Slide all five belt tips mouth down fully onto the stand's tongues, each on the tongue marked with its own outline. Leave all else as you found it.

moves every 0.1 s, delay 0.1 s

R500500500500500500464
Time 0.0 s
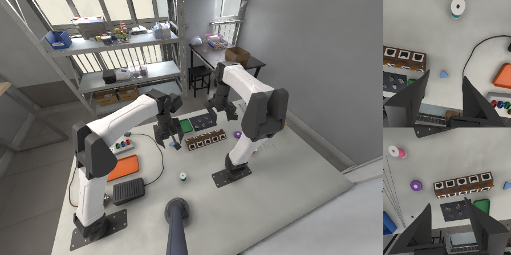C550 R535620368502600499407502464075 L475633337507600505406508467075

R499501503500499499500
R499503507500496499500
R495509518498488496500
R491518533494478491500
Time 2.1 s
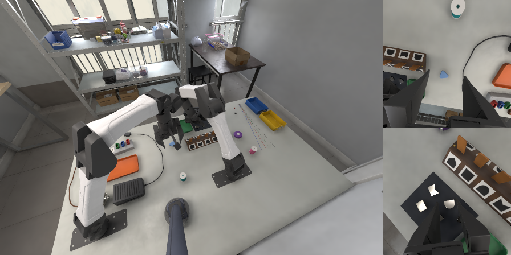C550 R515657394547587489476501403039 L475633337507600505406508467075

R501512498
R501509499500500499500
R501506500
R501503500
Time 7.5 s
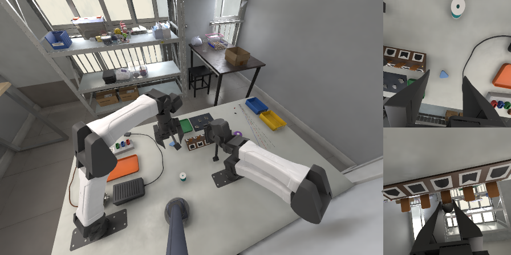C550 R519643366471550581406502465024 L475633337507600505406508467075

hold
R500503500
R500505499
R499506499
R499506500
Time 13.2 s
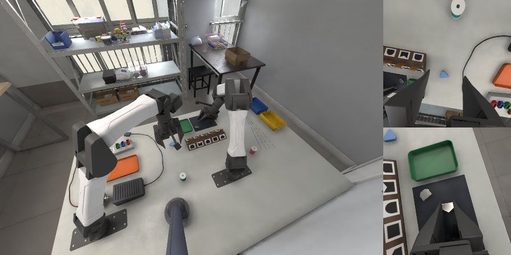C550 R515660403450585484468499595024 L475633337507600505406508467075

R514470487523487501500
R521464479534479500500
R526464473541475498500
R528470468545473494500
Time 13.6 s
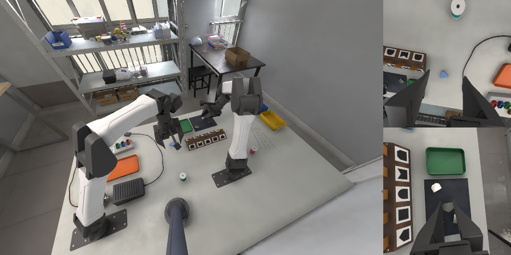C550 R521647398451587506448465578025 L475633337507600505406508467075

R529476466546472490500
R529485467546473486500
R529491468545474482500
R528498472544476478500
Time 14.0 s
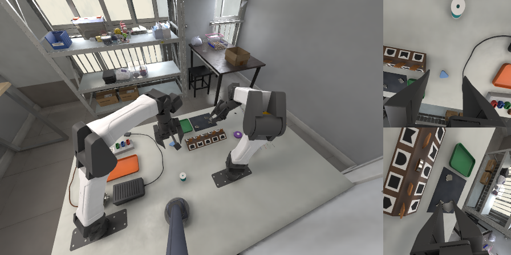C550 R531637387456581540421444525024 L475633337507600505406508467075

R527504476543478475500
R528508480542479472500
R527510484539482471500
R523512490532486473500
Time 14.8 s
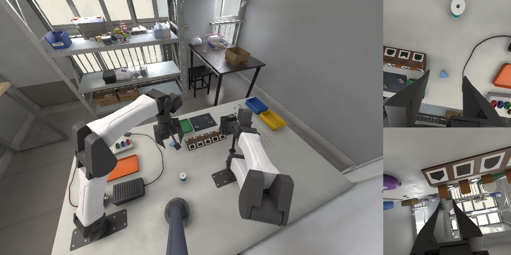C550 R542640375471553580406500466024 L475633337507600505406508467075

hold
hold
hold
R500503501
R500505502
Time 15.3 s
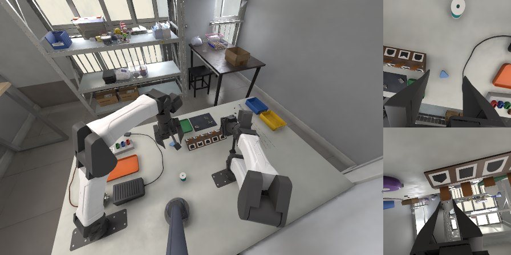C550 R542641375472553580406500467024 L475633337507600505406508467075

R500507501
R500507501
hold
hold
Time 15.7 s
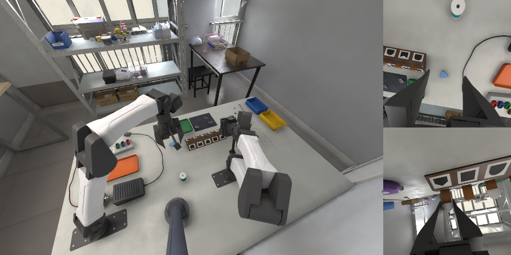C550 R542643375472553580406501467024 L475633337507600505406508467075

hold
R500504499
R500506500
R499507500
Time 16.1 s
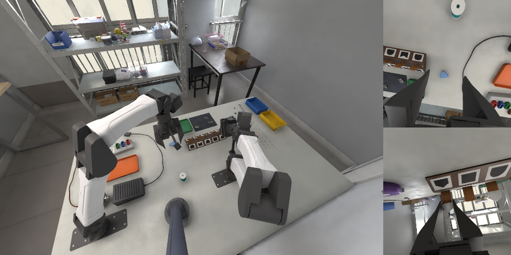C550 R542644375472553580406501467024 L475633337507600505406508467075

R500505500
R500504500
R500503500
hold
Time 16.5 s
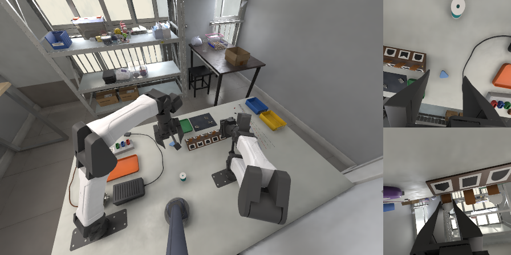C550 R542645375472552580406501467024 L475633337507600505406508467075

hold
R500501500500500499515
hold
hold
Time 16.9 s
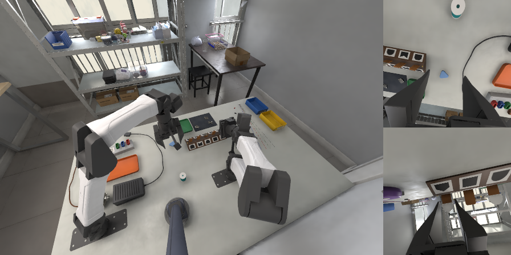C550 R542645375472553580406501466039 L475633337507600505406508467075

R500501500499500500500
hold
hold
hold
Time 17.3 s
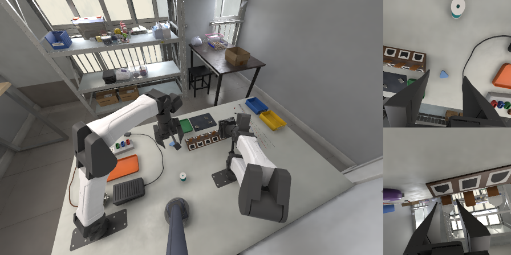C550 R542646375472554580406500466039 L475633337507600505406508467075

hold
R500497500 L495500498
R500494501500500499500 L489500496
R500488501499498497500 L481500493
R499485502497494493500 L474499490
R496487505494486483500 L469499487
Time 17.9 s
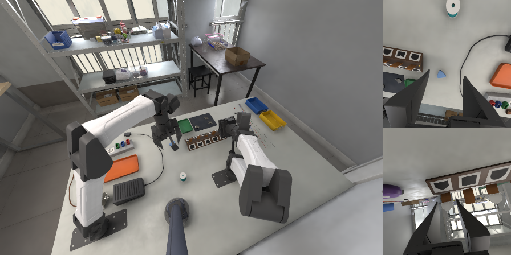C550 R542643375472555579406502465039 L471634336507600505406508467075

R493493509491478474500 L466500486
R490500512489470467500 L466500486
R486504514489465464500 L469500487
R483506516489462463500 L475500490
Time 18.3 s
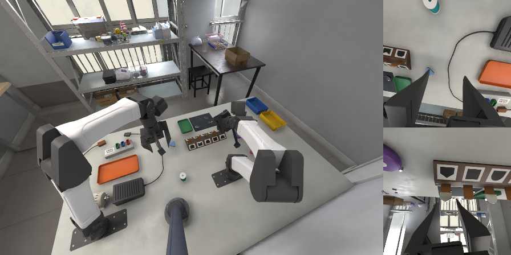C550 R538641378471570565422522442039 L460633332506600506406508467075

R480507517490460464500 L481500493
R476508518490458465500 L489500496
R472509517490457466500
R468510516491456467500
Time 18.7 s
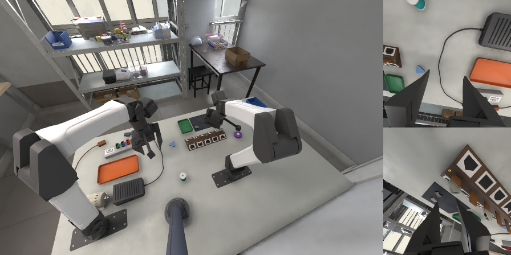C550 R528645384482589542476537410039 L452633329506600506406508466075

R465511514492456468500
R461513512492456469500 L500499500
R460514510492458471500
R464515507493464476500
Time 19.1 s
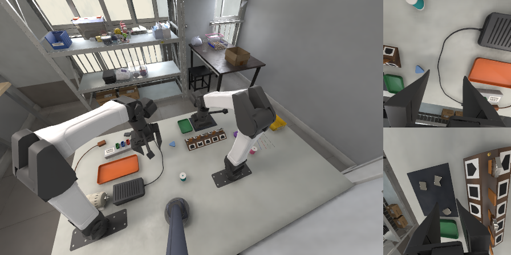C550 R514651387505597525549520415039 L452634329506600506406508466075

R472514503495473482500
R483511501497483489500
R492507500498492495500
hold
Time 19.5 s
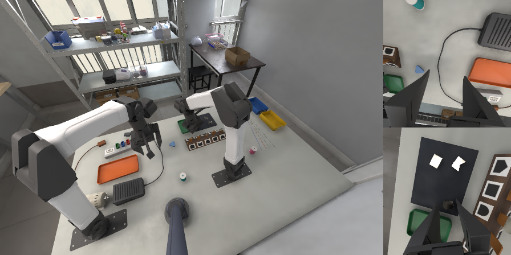C550 R505656388517596523575502434039 L452634329506600506406508466075

hold
hold
R500502500
R500505500
R500508499500501499500
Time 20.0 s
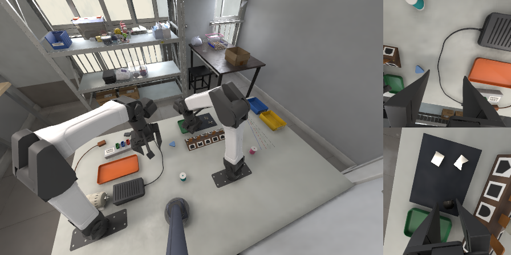C550 R505657387518596522576501435039 L452634329506600506406508466075

R500510499
R500508499500501500500
R500505500
R500503500
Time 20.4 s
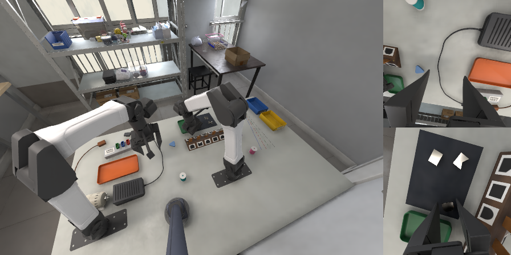C550 R505660387518596522575501434039 L452634329506600506406508466075

hold
hold
R499502499500500500461
hold
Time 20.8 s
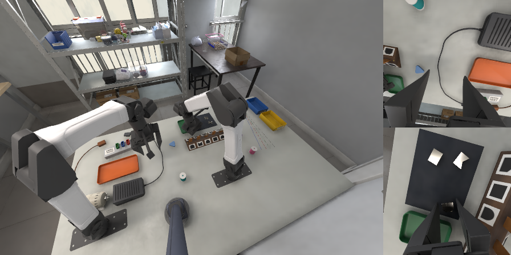C550 R505660387519596522575501434031 L452634329506600506406508466075

hold
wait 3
R499499499500501501500
R499495498502503502500
R498487493507510505500
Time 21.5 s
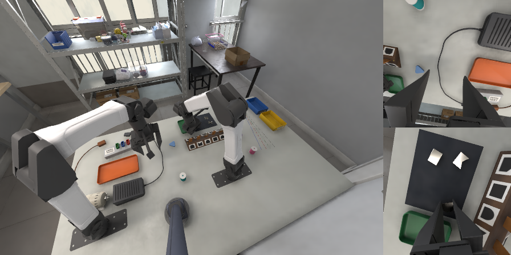C550 R505660387519595523575501433024 L452634329506600506406508466075

R497480487514518510500
R496476479520527516500
R496476474524533522500
R495480471525535527500
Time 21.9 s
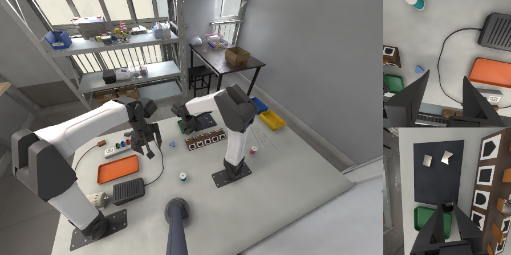C550 R503652381511591541548531418024 L452633329506600506406508466075

R495484470523535531500
R494488470520534535500
R493490471518533538500
R491493472515531541500
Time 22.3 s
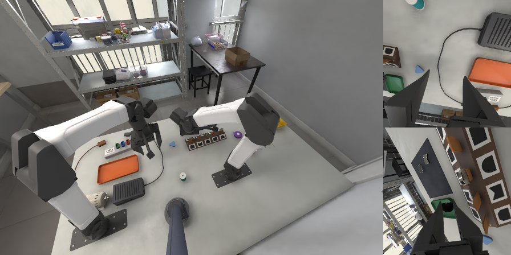C550 R500645372497577563491563423024 L452633329506600506406508466075

R490495473512529543500
R489496475509526545500
R488496476507525546500
R487496478504523547500
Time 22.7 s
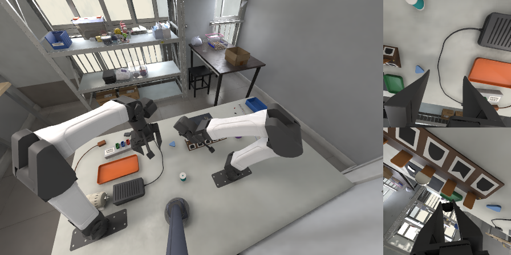C550 R498642365484563576439554442024 L452633329506600506406508466075

R487496480502520546500
R488499485500515539500
R491501489499511529500
R494502494500506517500
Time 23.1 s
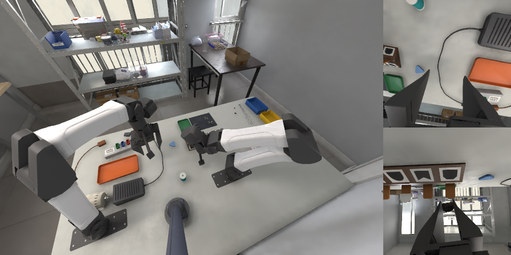C550 R497640358472548583408513462024 L452633329506600506406508466075

R497502497500503508500
hold
hold
hold
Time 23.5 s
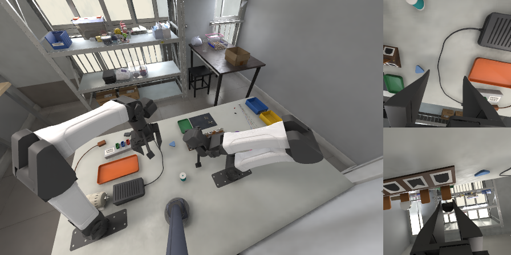C550 R496641357471545584406503466024 L452633329506600506406508466075

R499501501501500502500
R498501502
R498501501
R499500500500500501500
hold
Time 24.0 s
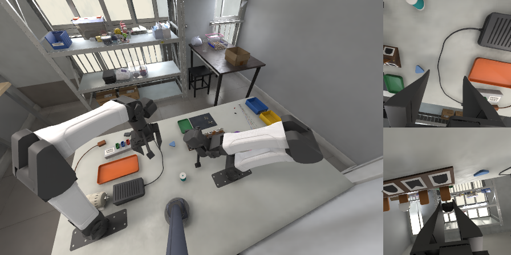C550 R496641358470544584406502465024 L452633329506600506406508466075

hold
R500502501
R500504501
R500505500
